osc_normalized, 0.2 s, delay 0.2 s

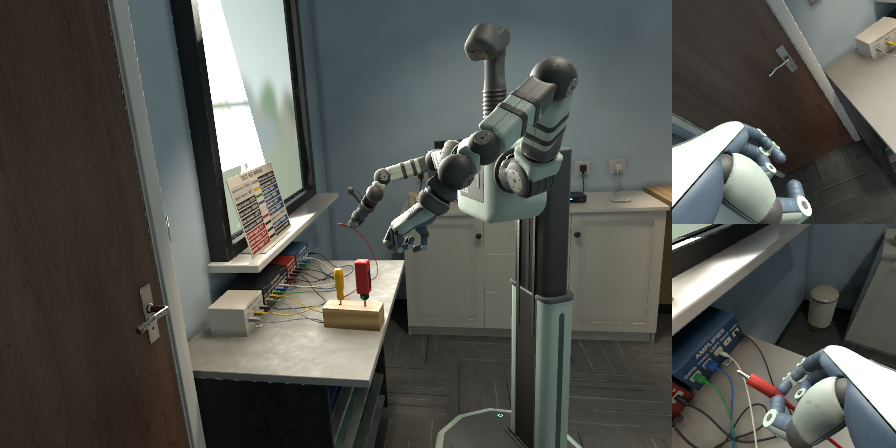R 371 -615 205, 73 -1 -68, -35 -87 -36, 0, tips 15 30 90, 16 45 92, 6 37 56, -8 35 50. L 478 381 406, -3 -17 -99, -99 16 0, 13, tips 14 -21 91, 14 -58 92, 6 -37 62, -8 -34 56. Base. Camera 818 1317 739, -20 -95 -25, -97 22 -8

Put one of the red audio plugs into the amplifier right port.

[-0.003, 0.004, 0.004, 0.000, 0.000, 0.000, 1.00, 0.000, 0.000, 0.000, 0.000, 0.000, 0.000, 0.000, 0.000, 0.000, 0.000, 0.000, 0.000, -0.003, 0.005, 0.000, 0.000, 0.000, 0.000, 0.65, 0.000, 0.000, 0.000, 0.000, 0.000, 0.000, 0.000, 0.000, 0.000, 0.000, 0.000, 0.000, 0.097, -0.320, 0.005]
